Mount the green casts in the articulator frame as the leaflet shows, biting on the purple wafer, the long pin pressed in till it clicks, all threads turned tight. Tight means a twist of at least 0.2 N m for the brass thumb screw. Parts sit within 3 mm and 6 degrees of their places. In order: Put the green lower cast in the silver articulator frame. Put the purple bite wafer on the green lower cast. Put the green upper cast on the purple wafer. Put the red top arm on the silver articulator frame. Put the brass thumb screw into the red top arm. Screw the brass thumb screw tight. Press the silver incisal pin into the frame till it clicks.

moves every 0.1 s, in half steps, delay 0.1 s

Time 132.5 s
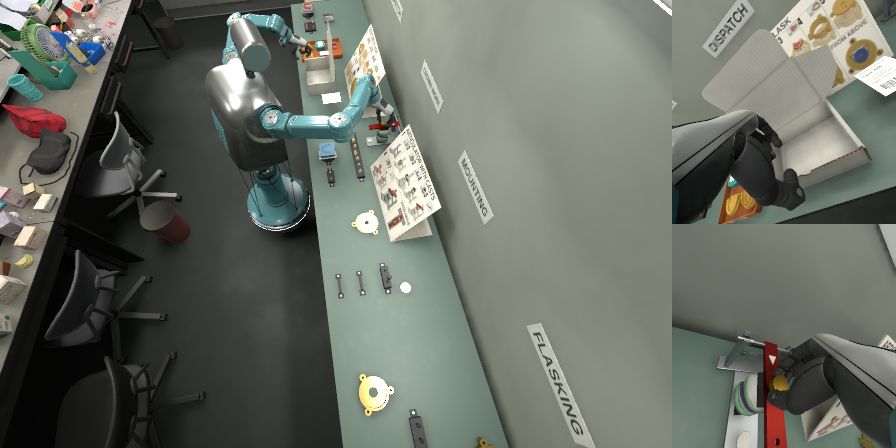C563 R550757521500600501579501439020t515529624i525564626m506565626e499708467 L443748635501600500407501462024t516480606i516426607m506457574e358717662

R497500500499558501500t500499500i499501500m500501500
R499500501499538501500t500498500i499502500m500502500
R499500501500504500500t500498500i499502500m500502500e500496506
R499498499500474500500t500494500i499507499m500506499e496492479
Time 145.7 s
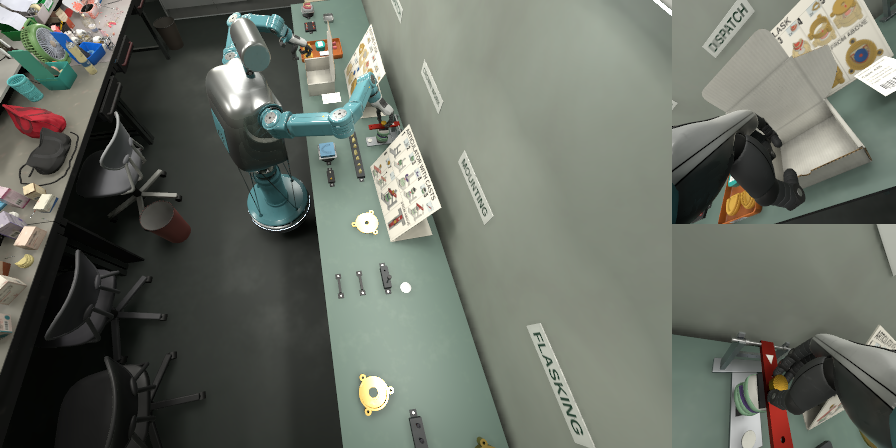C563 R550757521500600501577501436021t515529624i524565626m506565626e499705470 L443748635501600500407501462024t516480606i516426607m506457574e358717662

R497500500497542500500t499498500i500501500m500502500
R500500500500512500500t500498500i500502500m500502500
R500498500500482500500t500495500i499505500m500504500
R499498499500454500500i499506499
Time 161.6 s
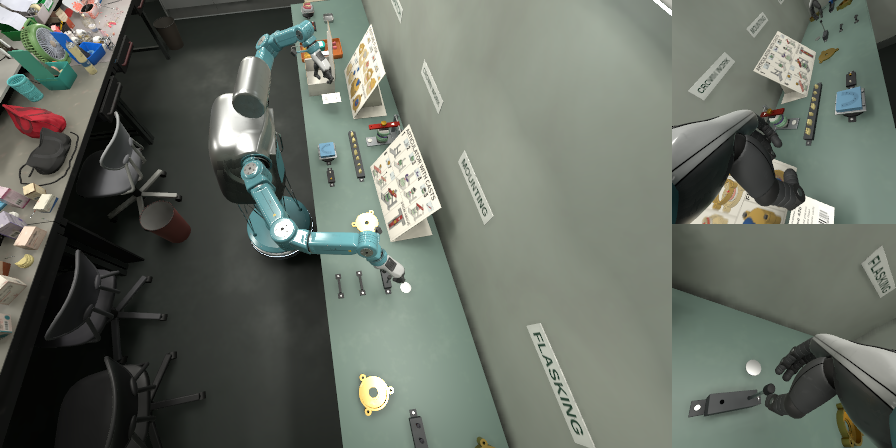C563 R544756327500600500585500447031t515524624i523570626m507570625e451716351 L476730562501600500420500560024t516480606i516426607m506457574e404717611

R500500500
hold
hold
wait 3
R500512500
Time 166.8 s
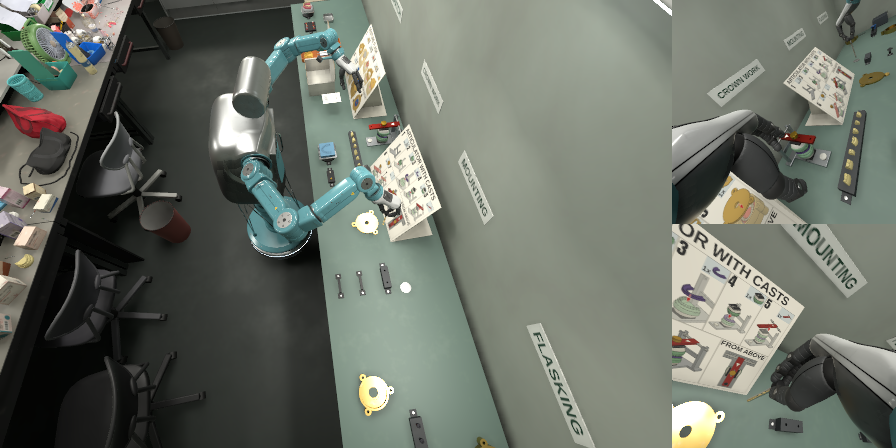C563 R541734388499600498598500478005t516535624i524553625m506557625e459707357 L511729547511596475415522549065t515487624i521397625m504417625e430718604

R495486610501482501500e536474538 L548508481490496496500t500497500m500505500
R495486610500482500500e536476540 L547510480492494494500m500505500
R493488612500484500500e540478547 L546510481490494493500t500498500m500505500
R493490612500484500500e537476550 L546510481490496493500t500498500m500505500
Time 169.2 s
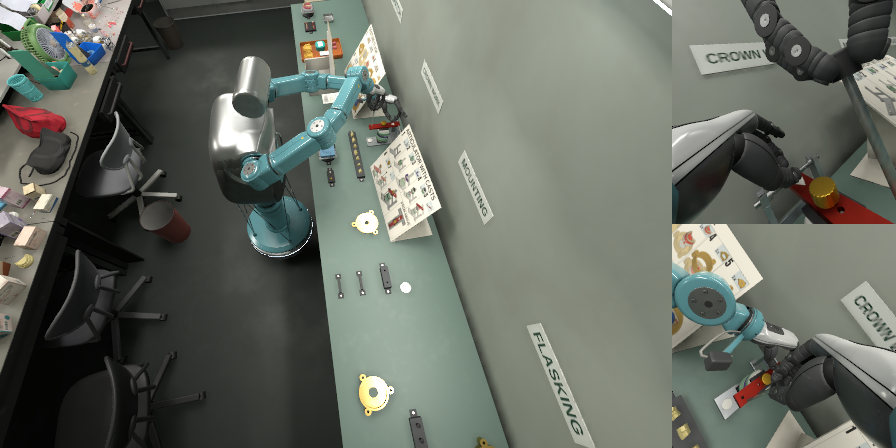C563 R536732519499600496589503545005t516535624i524553625m506557625e479698448 L564755523540574446419556518033t515471624i521398625m504449625e458741576

Lt500497500
Lt500497500
Lt500497500
Lt500497500
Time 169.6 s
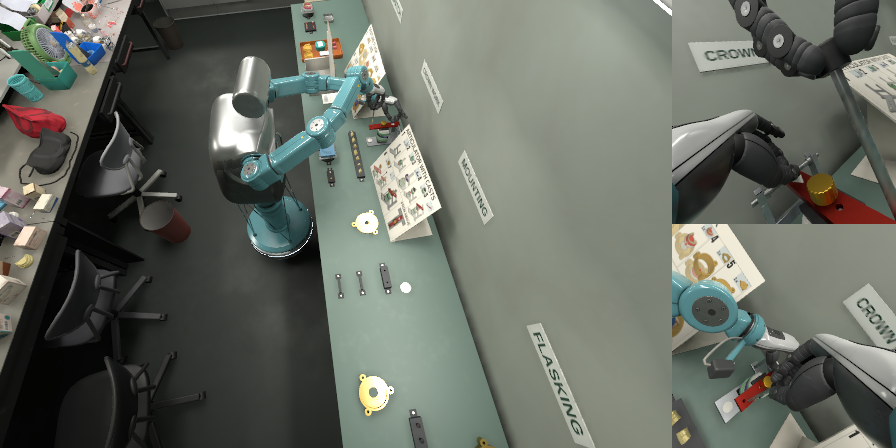C563 R536732520500600496589502545005t516535624i524553625m506557625e479698448 L564755523540574446419556518028t515466624i521398625m504449625e458741576

Lt500497500
Lt500497500
Lt500497500
Lt500497500
Lt499497500
Lt499497500
Lt500497500
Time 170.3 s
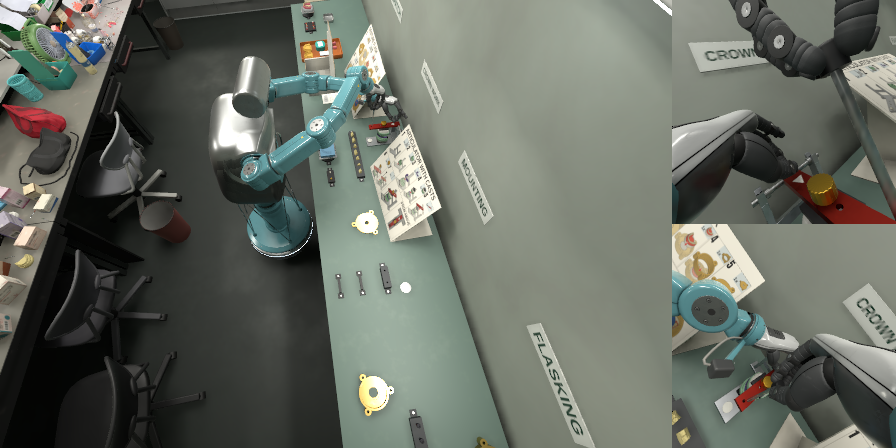C563 R536732519500600496589502545005t516535624i524553625m506557625e479698448 L564755523540574446419556518022t515461624i521398625m504449625e458741576

Lt500497500
Lt500496500
Lt500498499i500501500m500501499
Lt501494498i500505502m500503499
Lt500499500i501500500m500501500
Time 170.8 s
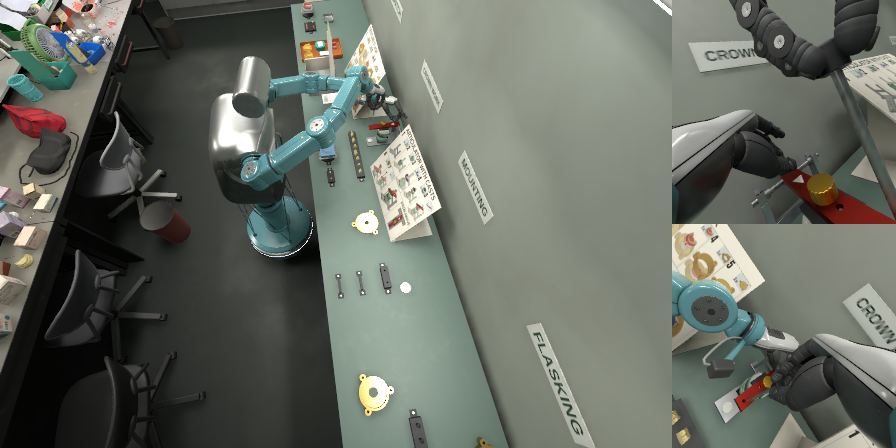C563 R536732519500600496589502545005t516535624i524553625m506557625e479698448 L564755523540574446419556518017t515457624i521401626m504450625e458741576

Rt501519493m500489495 Li500500499
Li500501499
Li500503499
Li500504500
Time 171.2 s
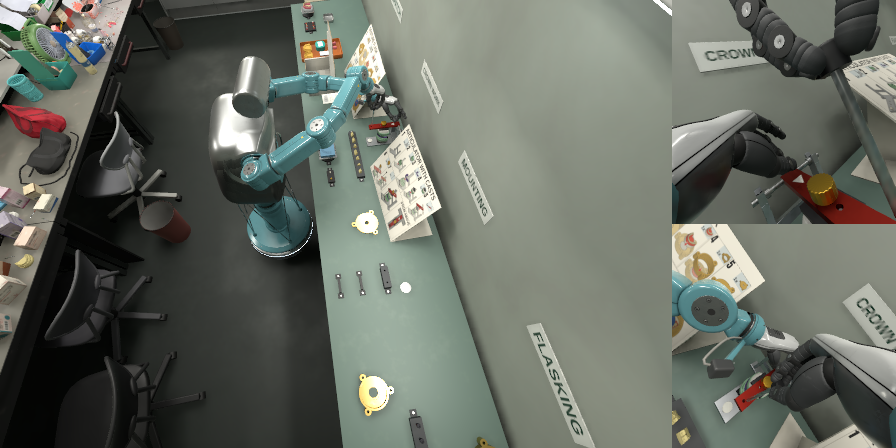C563 R536732519500600496589502545006t515535624i524553625m507558625e479698448 L564755523540574446419556518016t515458625i521403625m504450626e458741576

Li500504500
Li500505500
Li500504500
Lt500501500i500504500
Li500505500
hold
Li500505500
Li500505500
Li500505500
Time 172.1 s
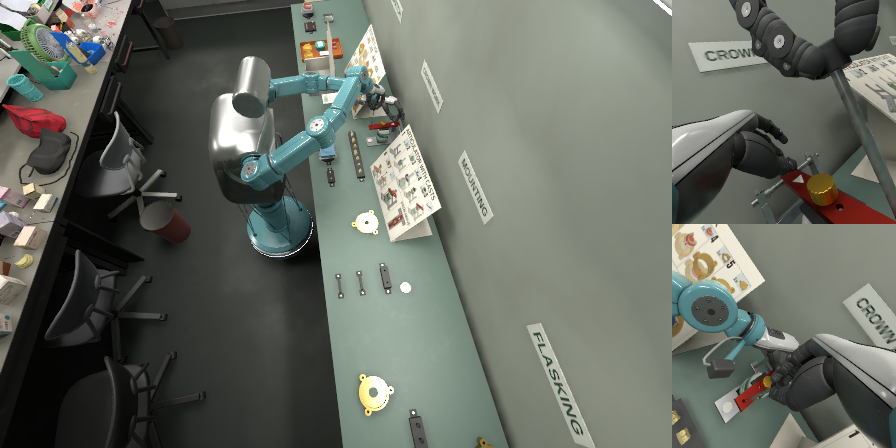C563 R536732519500600496589502545006t515535624i524553625m507558625e479698448 L564755523540574446419556518011t515459625i521415625m504450625e458741576

Li500505500
Li500505500
Li500505500
Li500505500
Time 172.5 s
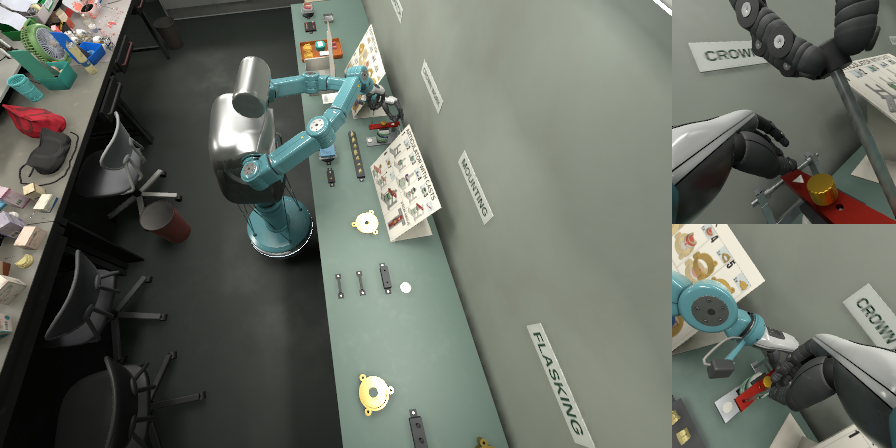C563 R536732519500600496589502545006t515535624i524553625m507558625e479698448 L564755523540574446419556518008t516459625i521422625m504450625e458741576

Li500505500
Rt503519493m498488494 Li500505500
Li500505500
Li500505500
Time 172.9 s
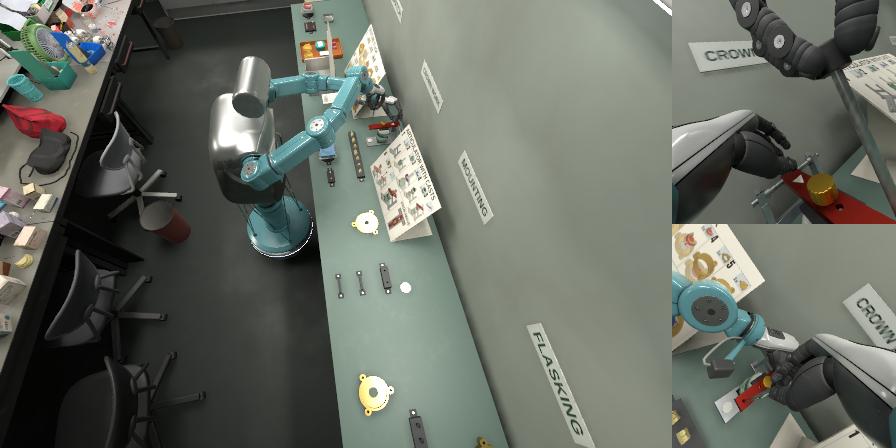C563 R536732519500600496589502545005t516535624i524553625m506557625e479698448 L564755523540574446419556518005t516459625i521427625m504450625e458741576

Li500505500
L500510500i500505500
L500520500i500505500
L500522500i500505500
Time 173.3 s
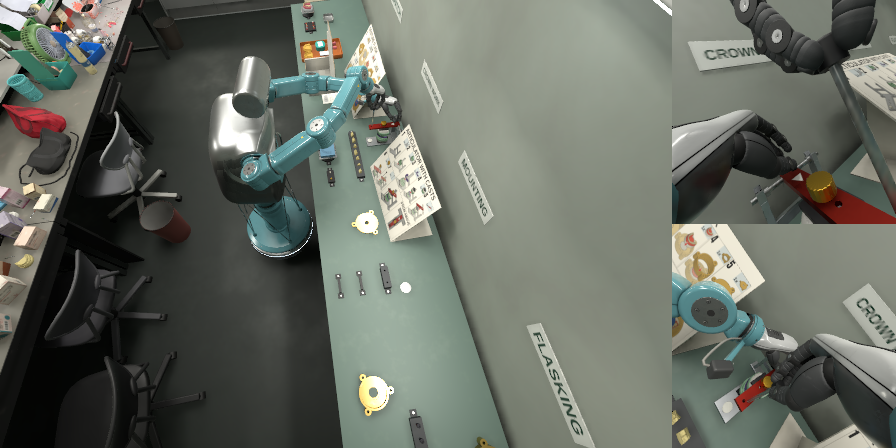C563 R536732519500600496589502545005t516535624i524553625m505557625e479698448 L564757523540574446419556518002t516459625i521433625m504450625e458742575

L500516500i500505500
L500516500500500500500i500505500
L500516500i500505500
L500518500i500506500
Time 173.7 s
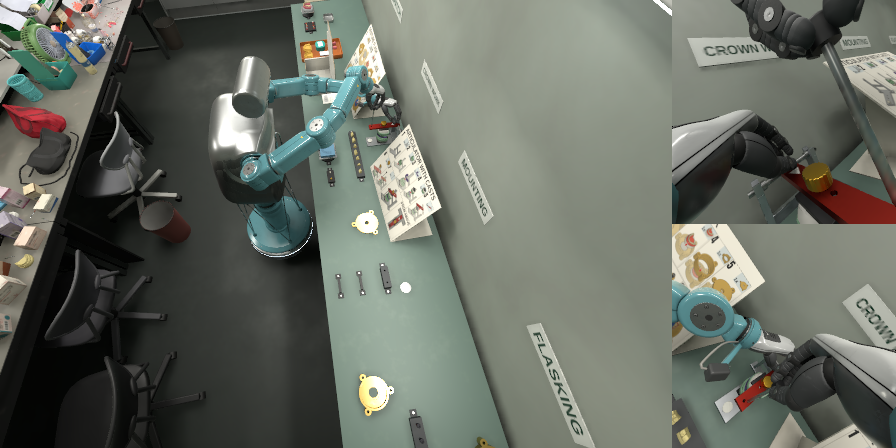C563 R535731519500600496589502545005t516535624i524553625m505557625e479698448 L564758523541573446420557517000t516457624i521439626m504449625e458744575

Li500506500
Li500506500
Li500506500m500501500
Lt499500500i500503500
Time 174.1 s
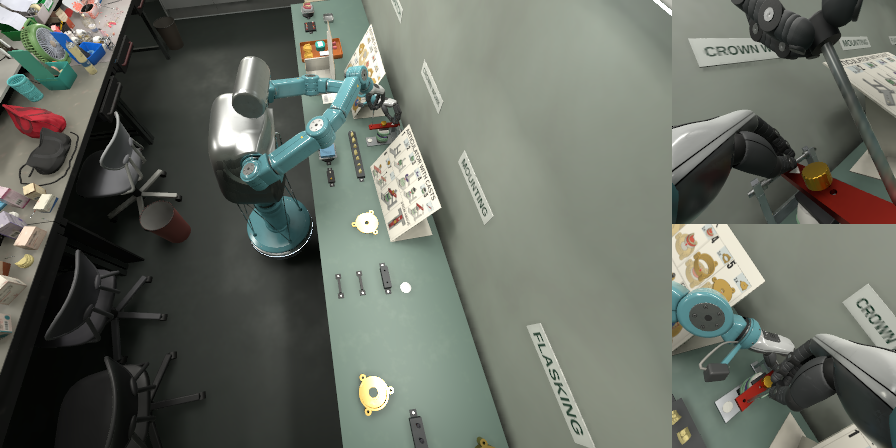C563 R535732519500600496589502545005t516535624i524553625m505557625e479698448 L564758523541573446420558517000t516457624i521445626m504449625e458744575

Lt499495498i500505498m500502499
hold
R500502500503500500500 L501518499
R496506498506500500500t501519493m500489494
R497510497506500500500
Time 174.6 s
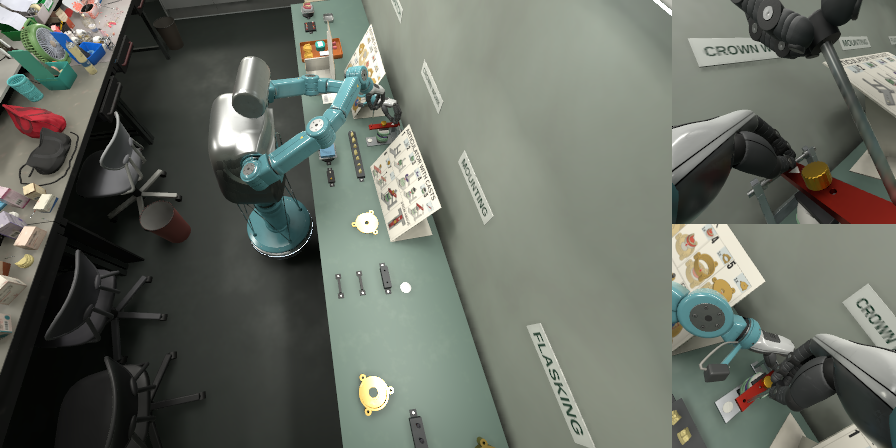C563 R535732519500600498589501545005t516535624i524553625m505557625e481698446 L564758523541573446420558517000t516456624i521446626m505448625e458744575

R499512499
R501512501503500500500t501515495i498493497m500491495
R501512501t501513496i498493498
R503512500
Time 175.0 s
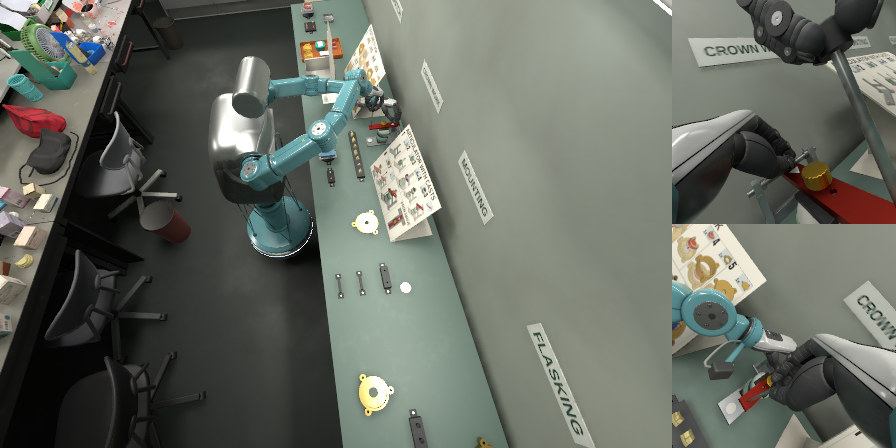C563 R535734519500600500589500545005t515535624i524553625m506557625e482699443 L564758523541573446420558517000t516456624i521446626m505448625e458744575

R503502500t501516495i498492497
Rt501518494i498491497m500490495
hold
hold
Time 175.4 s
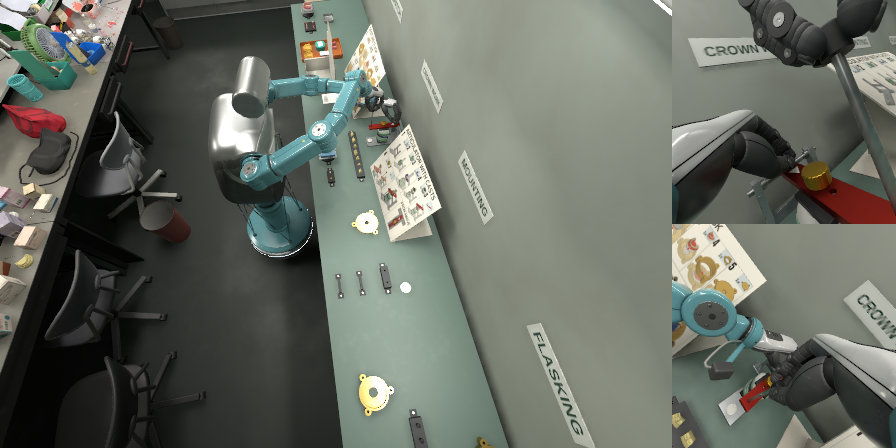C563 R535734519500600500589500545006t515535624i524553626m507557625e482699443 L564758523541573446420558517000t516456624i521446626m505448625e458744575

Ri497492496
hold
Rt502519493i497491496
R501498501t502520492m499489494 L500518500
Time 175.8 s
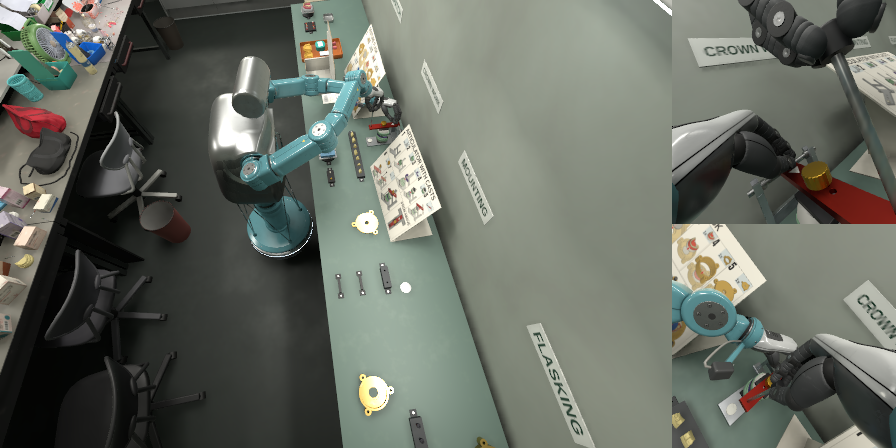C563 R535734519500600500589500545006t515535624i524553625m507557625e482699443 L564758523541573446420558517000t516456624i521446626m505448625e458744575

R503490500
R503490500
Rt502519493
R501500501 Lm500503499
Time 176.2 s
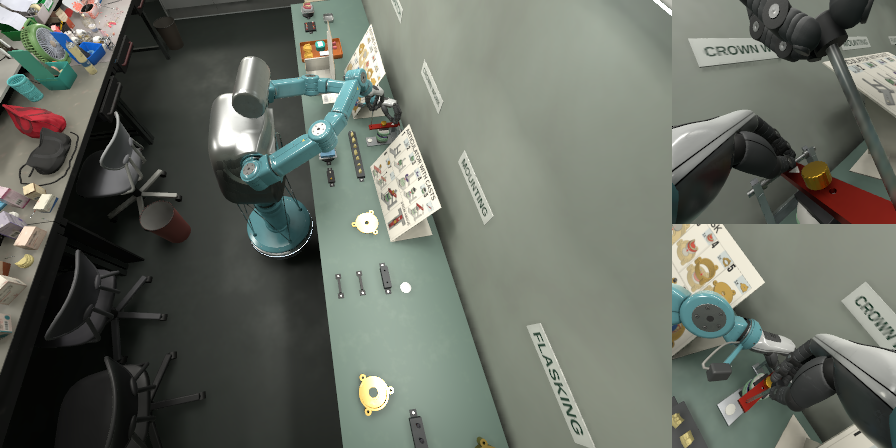C563 R535732519500600500589500545006t515535624i524553626m507558625e482699444 L564758523541573446420558517000t516456624i521446626m505448625e458744575

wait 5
R504502502
hold
hold
R503502500
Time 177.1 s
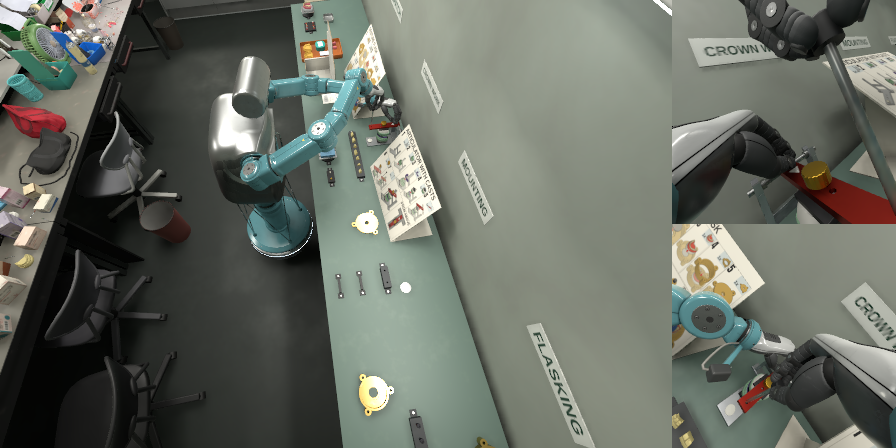C563 R535732519500600500589500545006t515535624i524553626m507558625e481699444 L564758523541573446420558517000t516456623i521446626m505448625e458744575

hold
R503504500
R501508499499500499500
R500510500
R501512501
R503512500
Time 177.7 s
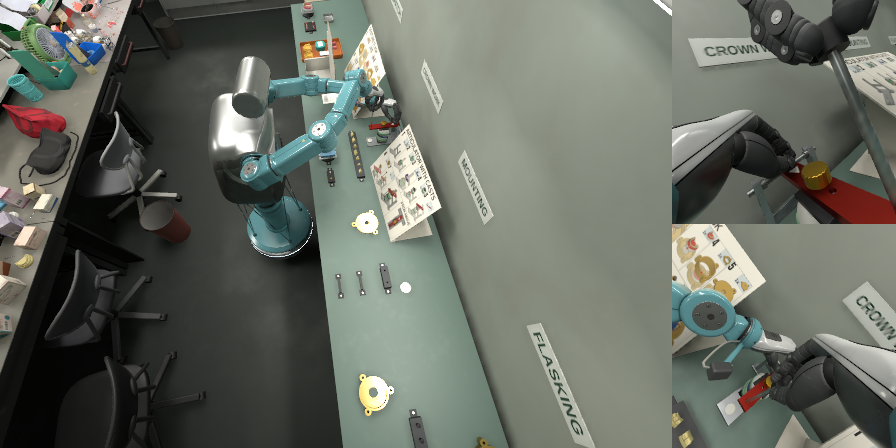C563 R535734519501600499589499545005t515535624i524553626m507558625e482699443 L564758523541573446420558517000t516456623i521446626m504448625e458744575

R503502500
hold
hold
hold
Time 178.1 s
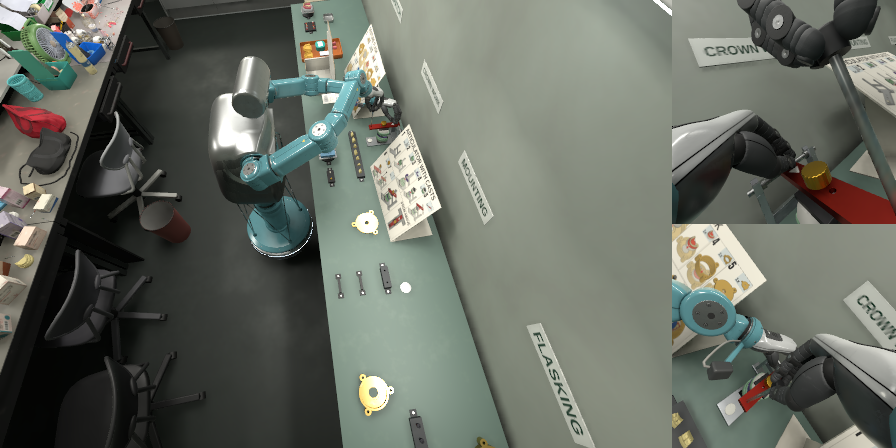C563 R535734519501600499589499545005t515535624i524553626m507558625e482699443 L564758523541573446420558517000t516456623i521446626m504448625e458744575

Rt503519493m498488494
hold
hold
R501496499
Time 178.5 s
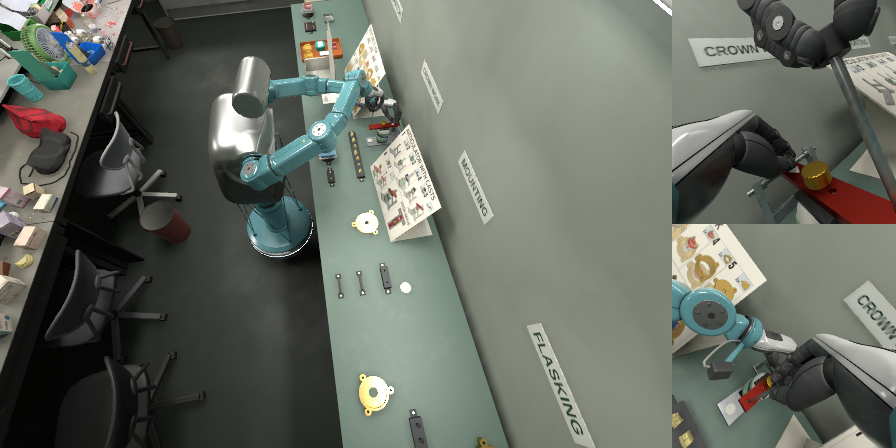C563 R535734519501600499589499545005t516535624i524553626m505557625e482699443 L564758523541573446420558517000t516456623i521446626m504448625e458744575

R500490500
R500490500501500499500
R501496501
L501518499
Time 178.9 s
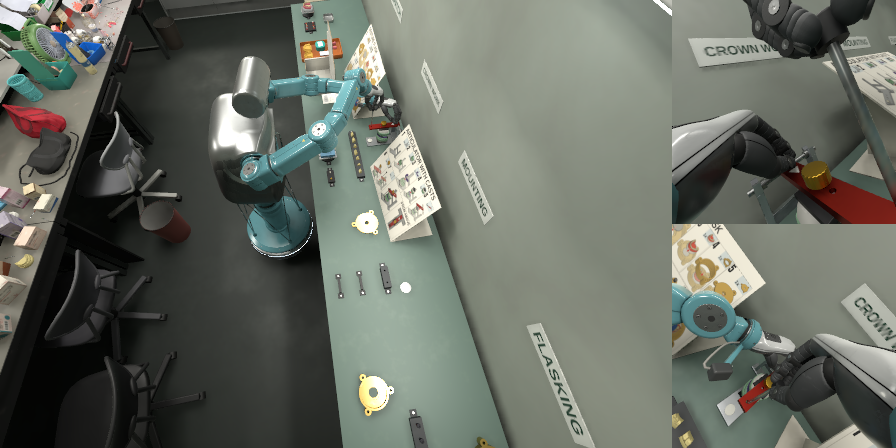C563 R534732519502600500589499545005t516535624i524553626m505557625e482699443 L564758523541573446420558517000t516456623i521446626m504448625e458744575

hold
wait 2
R504504499
R506506500503500503500
R506508500
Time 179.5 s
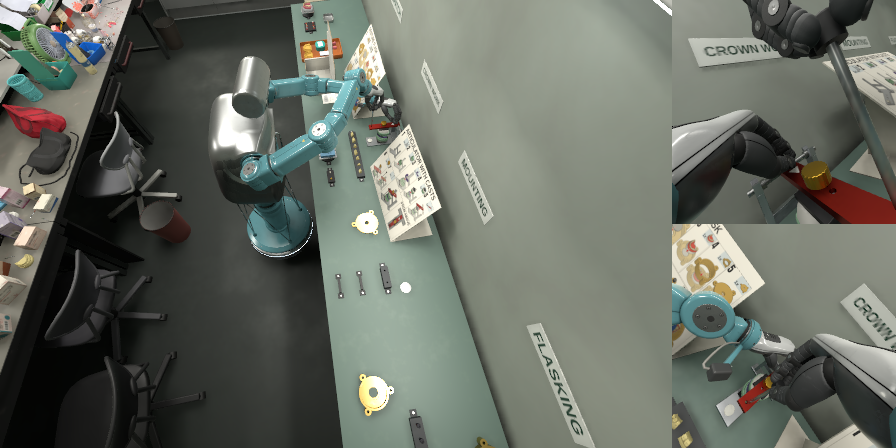C563 R535733519501600501589499545005t516535624i524553626m505557625e482699443 L564758523541573446420558517000t516456623i521446626m505448625e458744575

R504510502
R503512500
R503512500
R503510500
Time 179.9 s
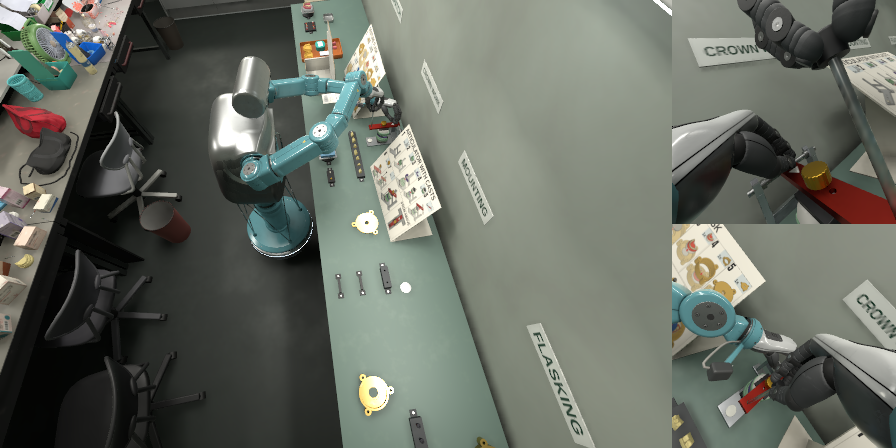C563 R535735519501600501589499545005t516535624i524553626m505557625e482700442 L564758523541573446420558517000t516456623i521446626m505448625e458744575

R503510500
R503508500
hold
R501502501
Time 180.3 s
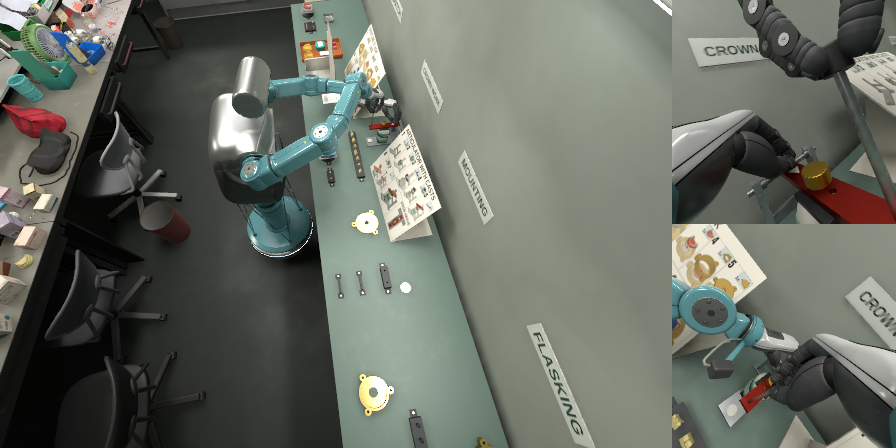C563 R535736519500600501589499545005t516535624i524553626m505557625e483701442 L564758523541573446420558517000t516456623i521446626m505448625e458744575

hold
Rt502520492i497489495
R501512501t503525489i496486494m500485492
R501524501501500499500t503526489
R503536500t503527489i496486494
R500544500
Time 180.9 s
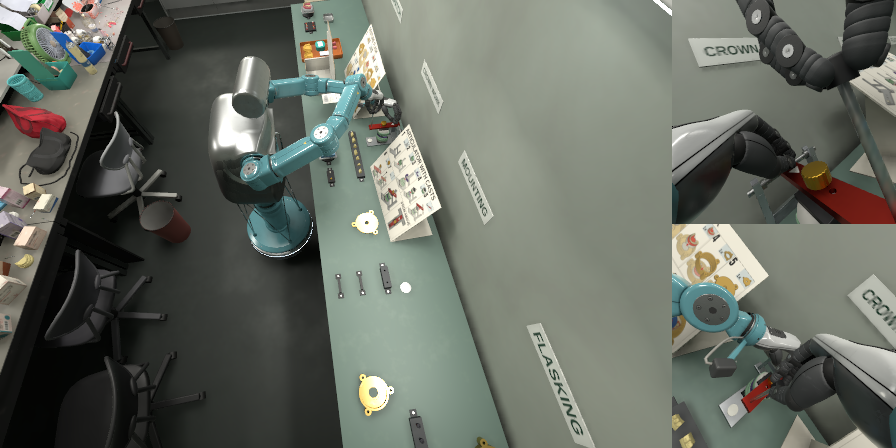C563 R535739519501600502589498545005t516535624i524553625m508558625e484703441 L564758523541573446420558517000t516456623i521446626m505448625e458744575

R500550500
R501550501
R501548501501498501500
R500546500e506516492
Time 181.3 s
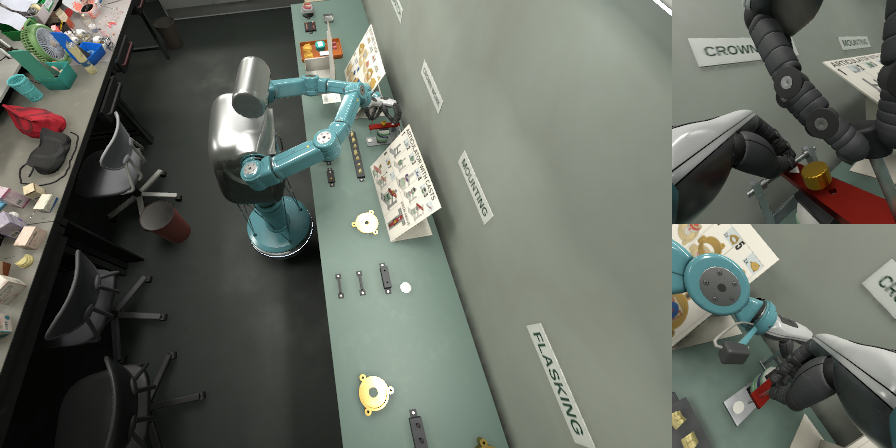C563 R535749519501600502589498545005t515535624i524552625m508558625e486708439 L564758523541573446420558517000t516456623i521446626m505448625e458744575

R500542500
R501532501
R501524501
R501518501
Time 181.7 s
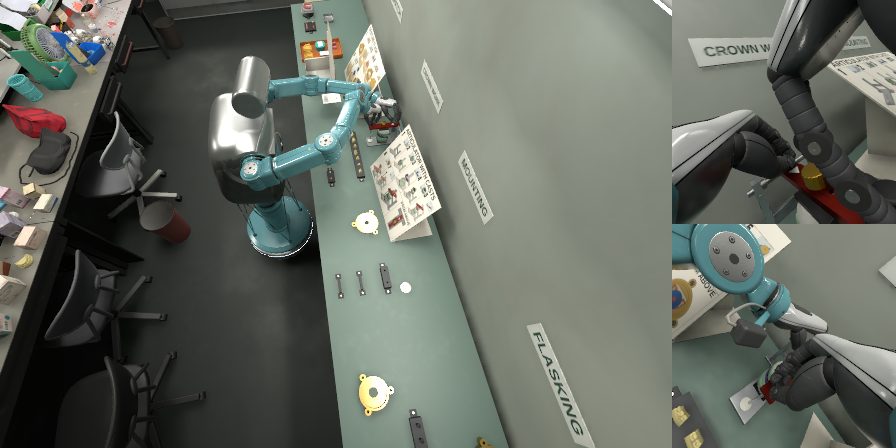C563 R535757519501600502589498546005t515535624i524552625m508558625e486711438 L564758523541573446420558517000t516456623i521446626m505448625e458744575

R501514501e503516497
R501514501e504522499
R501520501
R501524501
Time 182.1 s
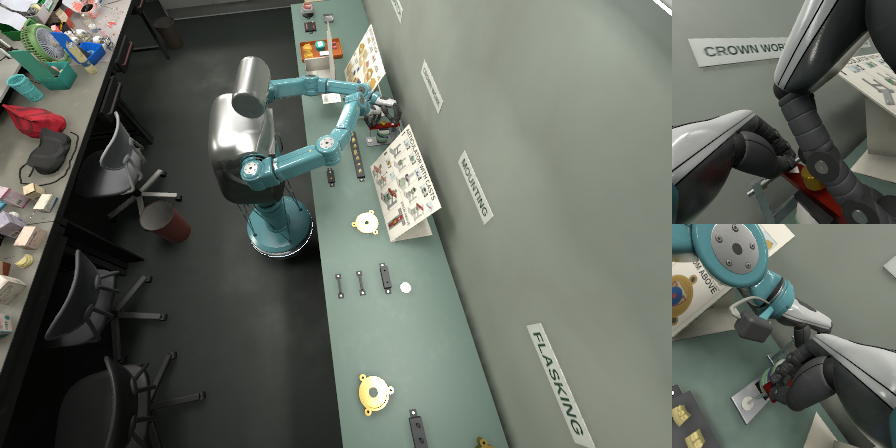C563 R535758519501600503589497546005t515535624i524552625m508558625e487713438 L564758523541573446420558517000t515455623i521446626m504448625e458744575

R501526501
R501524501m497486494
L503520500
hold
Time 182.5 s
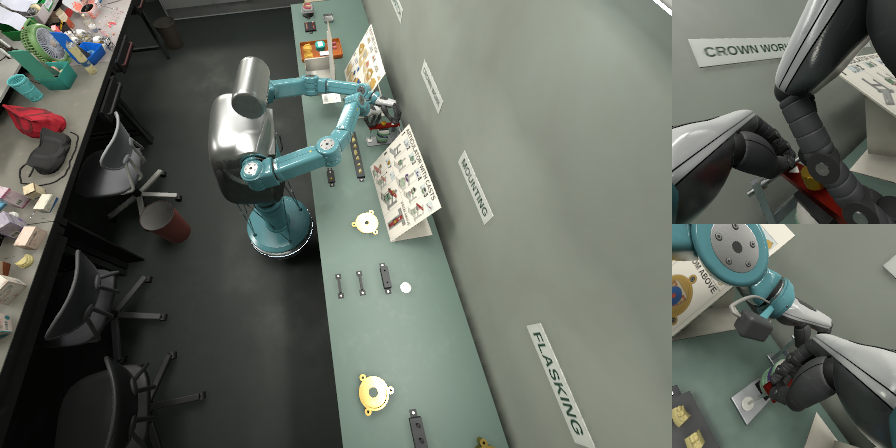C563 R535758519502600503589497546005t515535624i524551625m507557625e487713438 L564758523541573446420558517000t515455623i521446626m504448625e458744575

R503518500
R503512500
R503504500
R503498500
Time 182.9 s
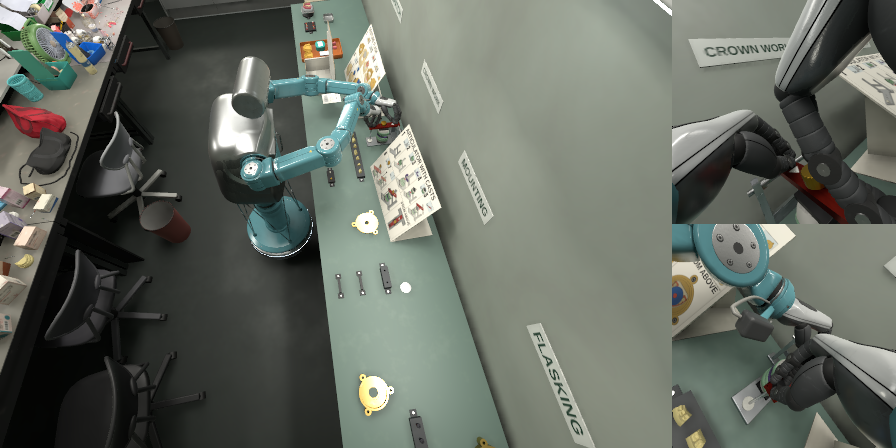C563 R534758519501600503589498546004t514536624i524551625m505558625e487713438 L564758523541573446420558517000t515455623i521446626m504448625e458744575

R503496500
hold
Rt503519492i497491496m501488494
Rt503521492i497490496m501487494
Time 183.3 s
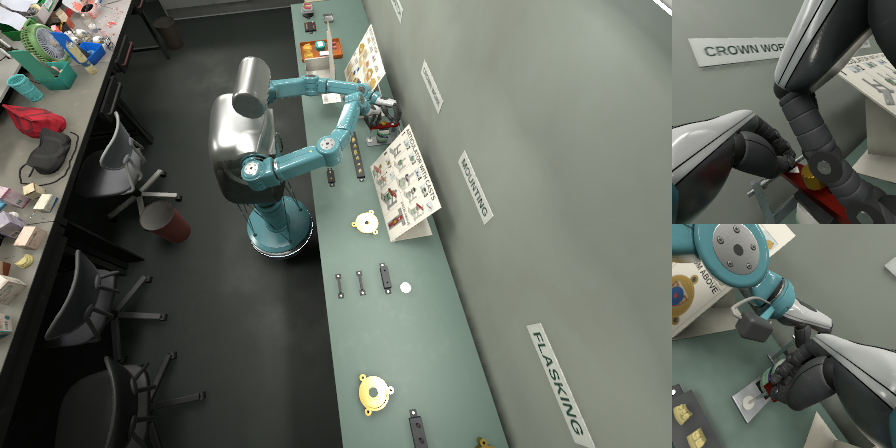C563 R534758519501600502589498546004t514536624i524551625m505558626e487713438 L564758523541573446420558517000t516455623i521446626m505448625e458744575

Rt504524490i497489495m500486493
Rt504526488i496488494m499485492
Ri496488494
hold
Rt504524491i498489495m498486493
R503502500t502511497i499495498m499493497
